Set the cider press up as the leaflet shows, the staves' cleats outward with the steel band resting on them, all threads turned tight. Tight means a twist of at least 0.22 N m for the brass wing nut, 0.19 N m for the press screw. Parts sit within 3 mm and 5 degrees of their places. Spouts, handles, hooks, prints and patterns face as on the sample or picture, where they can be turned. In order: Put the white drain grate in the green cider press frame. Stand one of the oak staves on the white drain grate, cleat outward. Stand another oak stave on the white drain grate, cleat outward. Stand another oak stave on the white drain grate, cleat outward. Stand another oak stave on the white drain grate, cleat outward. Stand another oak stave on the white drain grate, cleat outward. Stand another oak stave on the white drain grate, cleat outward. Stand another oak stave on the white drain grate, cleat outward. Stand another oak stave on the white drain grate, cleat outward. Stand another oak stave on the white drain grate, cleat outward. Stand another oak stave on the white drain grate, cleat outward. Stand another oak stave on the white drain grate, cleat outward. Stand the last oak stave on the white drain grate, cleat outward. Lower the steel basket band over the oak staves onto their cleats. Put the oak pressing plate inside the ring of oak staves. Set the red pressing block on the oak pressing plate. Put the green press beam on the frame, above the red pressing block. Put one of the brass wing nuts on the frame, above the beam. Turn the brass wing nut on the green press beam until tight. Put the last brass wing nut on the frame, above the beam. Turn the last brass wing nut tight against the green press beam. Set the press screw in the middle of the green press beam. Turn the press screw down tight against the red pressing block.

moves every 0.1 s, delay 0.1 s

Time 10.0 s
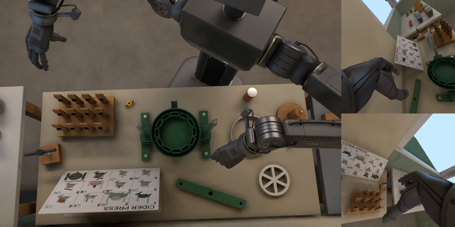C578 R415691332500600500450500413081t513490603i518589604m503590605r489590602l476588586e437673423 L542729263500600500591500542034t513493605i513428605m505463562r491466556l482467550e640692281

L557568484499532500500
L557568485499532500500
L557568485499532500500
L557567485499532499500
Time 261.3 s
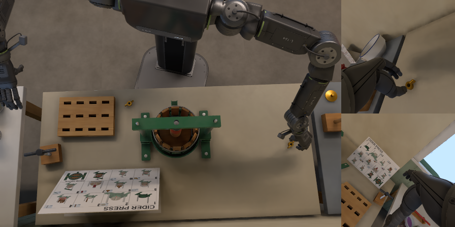C578 R377725317501599490511489401081t513469589i518610590m503611591r490611588l474606569e369714412 L634817282500600500425500567027t513481604i520441605m505441605r491466556l482467550e618715343

L500527500e492517486
L500525501e493517490
L500517501e495511493
Le497505496
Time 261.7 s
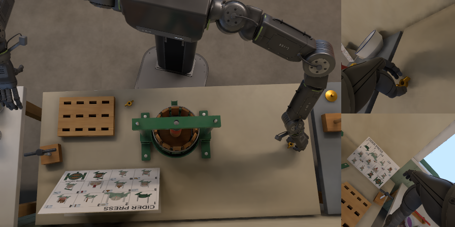C578 R377724317501599490511489401081t513469589i518610590m503611591r490611588l474606569e369714412 L634825282500600500425500566027t513481604i520441605m505441605r491466556l482467550e616720339

hold
hold
hold
Lt500497500i500503500m500503500
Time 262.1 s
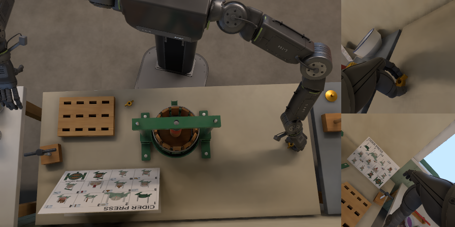C578 R377725317501599490511490401081t513469589i518610590m503611591r490611588l474606569e369714412 L634827282500600500425500566026t513480604i520442605m505441605r491466556l482467550e615720338

Lt500494500i500505500m500505500
Li500505500m500505500
Lt500495500i500506500m500506500
Lt500501500i500506500m500506500
Lt500501500i500506500m500501500
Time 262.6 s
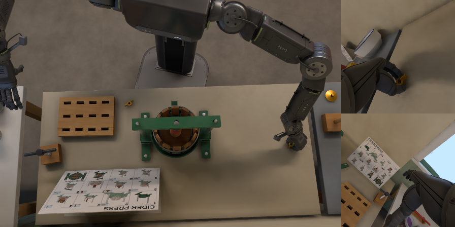C578 R377725317501599490511490401081t513469589i518610590m503611591r490611588l474606569e369714412 L634826282500600500425500566017t513477605i520448606m506447606r491466556l482467550e615720338

Lt500496499i500501499m500502499
Lt501489498i500501499m500503498r500500498l501500498
Lt501485496i500502498m499505497
Lt501489497m499504498r500500497
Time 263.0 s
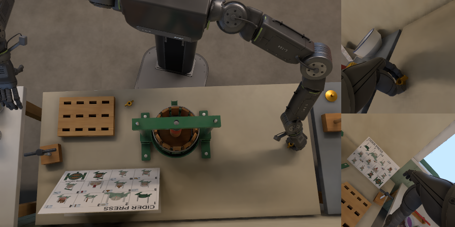C578 R377725317501599490511490401081t513469589i518610590m503611591r490611588l474606569e369714412 L634826282500600500425500566015t513475605i520449605m506447606r491466554l482467549e615720338

Li499504499m499506498l501500498
Lr500500498
Li499505499r500500498l501500498
Lr500500498l500500498
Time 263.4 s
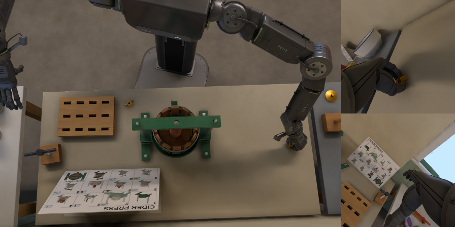C578 R377725317501599490511490401081t513469589i518610590m503611591r490611588l474606569e369714412 L634826282500600500425500566014t513475604i520449605m505447606r492466552l483467547e615720338

Lt500490497r500500498
Lr500500498l500500498
Lm500506497r500500498
Lt501489497m500507497r500500498l500499498
Lr500499498
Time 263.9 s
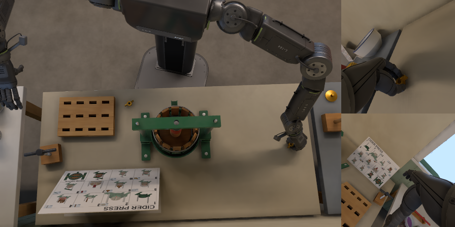C578 R377725317501599490511490401081t513469589i518610590m503611591r490611588l474606569e369714412 L634826282500600500425500566014t513475604i520449605m505447605r492466550l482467545e615720338

Li499505498
Lt501488497l500499499
Lr500499499
hold
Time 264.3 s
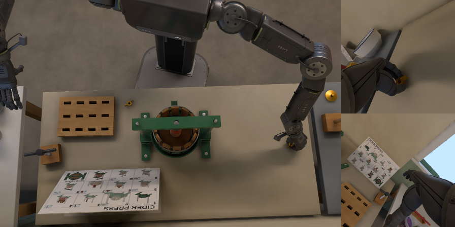C578 R377725317501599490511490401081t513469589i518610590m503611591r490611588l474606569e369714412 L634826282500600500425500566014t513475604i520450605m505447605r492466548l482466543e615720338

L500494501t501487496l500499500
L500482501r500499499
L495469500
L486460498
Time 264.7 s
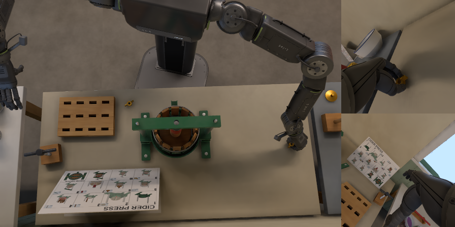C578 R377725317501599490511490401081t513469589i518610590m503611591r490611588l474606569e369714412 L634823282500600500425500566014t513475604i520449605m505447605r492464547l482465543e617718341

L471453496
L456446493
L444442492500506500500
L436440491500517500500
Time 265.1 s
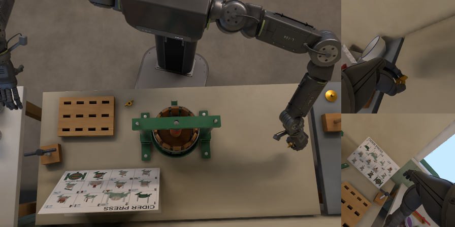C578 R377725317501599490511490401081t513469589i518610590m503611591r490611588l474606569e369714412 L624808280500600500425500566014t513475604i520449605m505447605r492464547l482465543e620711350

L432441490500528500500
L430442490500536500500e504492520
L429443490500541500500e502495515
L428444491500544501500e502497509
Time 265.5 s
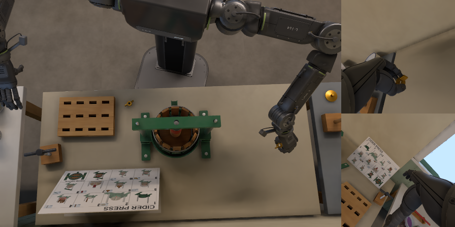C578 R377725317501599490511490401081t513469589i518610590m503611591r490611588l474606569e369714412 L603788276501600500447501585014t513475604i520449605m505447605r492464547l482465543e622709356

L426446493500545501500e500498501
L425448495500546501500
L423450498500546501500
L422452500500546501500
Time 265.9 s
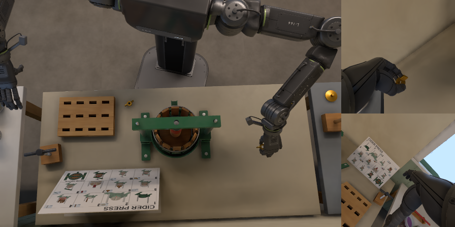C578 R377725317501599490511490401081t513469589i518610590m503611591r490611588l474606569e369714412 L579771274500600500494500600014t513475604i520449605m505447605r492464547l482465543e622708355

L420454503499545501500
L419457505499545501500
L418459508500545501500
L416461511500545501500
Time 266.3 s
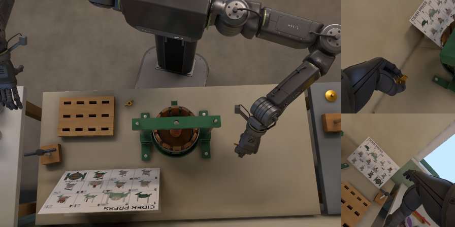C578 R377725317501599490511490401081t513469589i518610590m503611591r490611588l474606569e369714412 L554756274500600500542500591014t513475604i520449605m505447605r492464547l482465543e619708343

L416463514500545501500
Re500501500 L415466517500546501500e465493441
L415468519500546501500e456490439
L414470521500545501500
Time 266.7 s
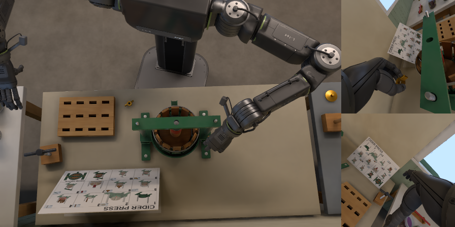C578 R377725317501599490511489401081t513469589i518610590m503611591r490611588l474606569e369714412 L527744278500600500581500559014t513475604i520449605m505447605r492464547l482465543e609707325

L414473523500545501500
L413474524500545501500
L414478525501545501500e422492447
L414481525501545501500e416492454
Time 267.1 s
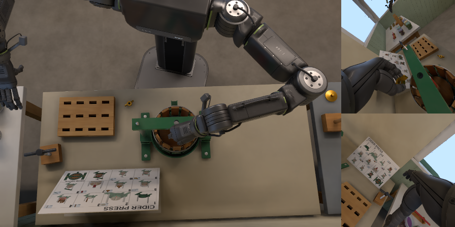C578 R377725317501599490511490401081t513469589i518610590m503611591r490611588l474606569e369715411 L499735284501600500599499512014t513475604i520449605m505447605r492464547l482465543e588704305

L421489523500543501500
L433498520500537501500
L452510515500529501500
L473520509500519501500
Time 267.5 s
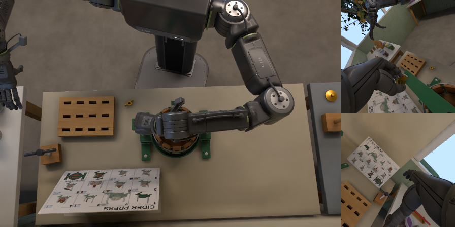C578 R377725317501599490511490401081t513469589i518610590m503611591r490611588l474606569e369715411 L474731290501600500594499467014t513475604i520449605m505447605r492464547l482465543e564704295

L489522505
L497516502500504501500
hold
hold
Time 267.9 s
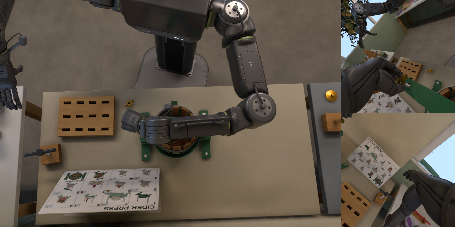C578 R377725317501599490511490401081t513469589i518610590m503611591r490611588l474606569e369715411 L469737291500600501589500455014t513475604i520449605m505447605r492464547l482465543e560707294

L501501501
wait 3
L502500501
hold
L502500501
hold
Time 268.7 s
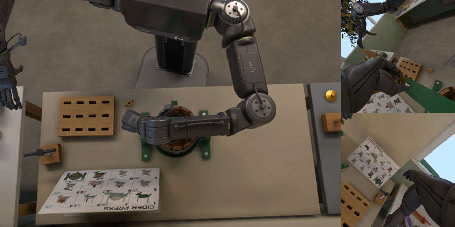C578 R377725317501599490511490401081t513469589i518610590m503611591r490611588l474606569e369715411 L470737292500600501589500455014t513475604i520449605m505447605r492464547l482465543e560707294

hold
L501501501
L501503502500498500500
L502505502
L502507502500498500500
L502508501
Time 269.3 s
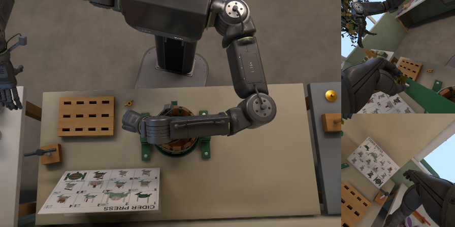C578 R377725317501599490511490401081t513469589i518610590m503611591r490611588l474606569e369715411 L470738292500600501590500456014t513475604i520449605m505447605r492464547l482465543e561708294

L501508501
L501508501
L501508501
L501508501
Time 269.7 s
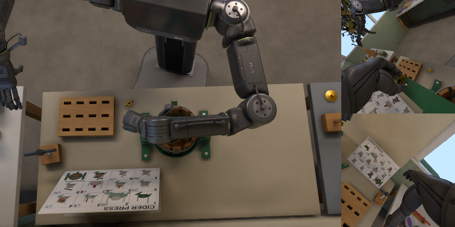C578 R377725317501599490511490401081t513469589i518610590m503611591r490611588l474606569e369715411 L470741292500600501590500457014t513475604i520449605m505447605r492464547l482465543e561709294

L501508501t500487496i499506498
L501508501
L501507501
L501505501
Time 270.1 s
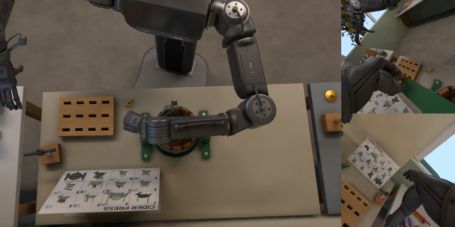C578 R377725317501599490511490401081t513469589i518610590m503611591r490611588l474606569e369715411 L470743292500600501590500457013t512475604i520450605m505447605r492464547l482465543e561710294

hold
hold
L501500501
hold
hold
L501501501
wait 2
Lt501493498i499503499m500504498
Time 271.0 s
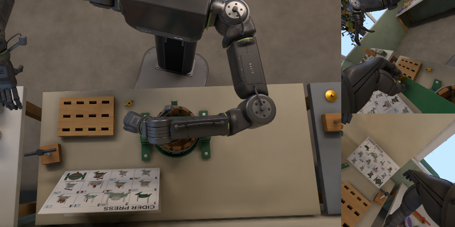C578 R377725317501599490511489401081t513469589i518610590m503611591r490611588l474606569e369715411 L470743292500600501590500457017t512477605i520449605m505446605r492464547l482465543e561711294

Lt500499500i500501500m500501500
Lt500501500i500499500m500499500
Lt500501500i500498500m500498500
Lt500502500i500497500m500498500
Lt500502500i500497500m500497500
Lt500505500i500493500m500494500r500501502l500500501
Lt501504500m500495500r500502505l500502504
Li500495500r500501504l500501503
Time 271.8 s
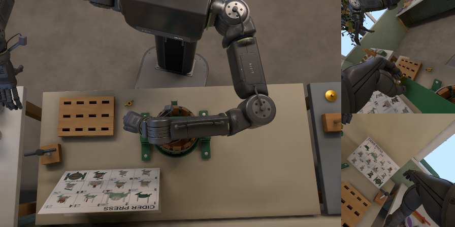C578 R377725317501599490511490401081t513469589i518610590m503611591r490611588l474606569e369715411 L470743292500600501590500457026t512481605i520443605m505441605r492465549l481465544e561711294

Lr500502503l501502504
Lr500500504l501501503
Ll501501503
L501497500
